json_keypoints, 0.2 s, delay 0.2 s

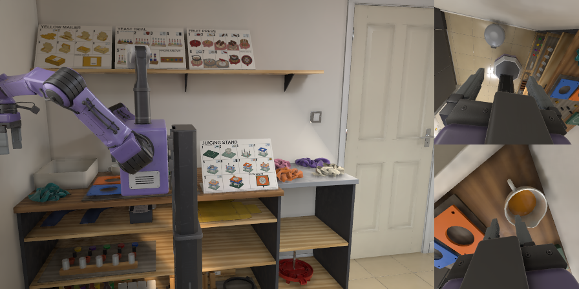R 272 -801 959, 0 0 -100, -35 -94 0, 36. L 499 98 1208, 0 0 -100, 0 -100 0, 94. Base. Camera -18 1323 1417, -17 -97 -17, -99 17 0
{"right": {"points": [272.7, -800.5, 1079.2, 282.1, -774.5, 959.1, 262.5, -827.2, 959.4]}, "left": {"points": [498.5, 97.7, 1327.5, 498.6, 40.7, 1207.5, 498.6, 154.7, 1207.6]}, "base": [0.0, 0.0, 0.000]}

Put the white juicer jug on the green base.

{"right": {"points": [274.7, -800.2, 1029.2, 286.5, -774.6, 909.2, 264.2, -826.1, 909.2]}, "left": {"points": [498.6, 97.5, 1327.5, 498.7, 40.5, 1207.5, 498.7, 154.5, 1207.5]}}
